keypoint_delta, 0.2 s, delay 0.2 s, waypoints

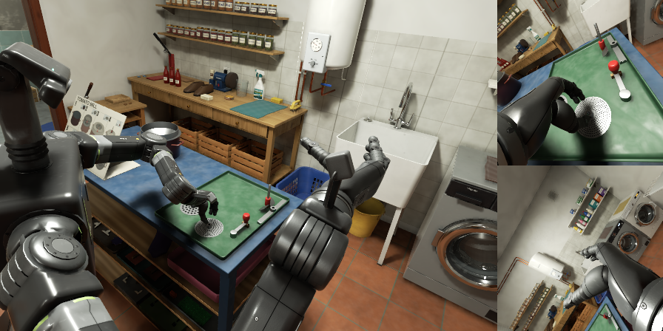R 170 193 444, -11 -15 98, 99 -1 11, 96, tips 15 -12 123, 21 106 124, 4 106 125, -13 107 122, -28 104 102. L -89 675 821, 16 99 5, -37 11 -92, 33, tips 15 -23 124, 23 -71 125, 6 -72 125, -10 -40 66, -21 -39 60. Base. Camera 1591, 4 48 87, 100 -8 0

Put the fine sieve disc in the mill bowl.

R500500500501500499501500499 L500526499498500497501499505t500500500r500500500l500500500 B500500500
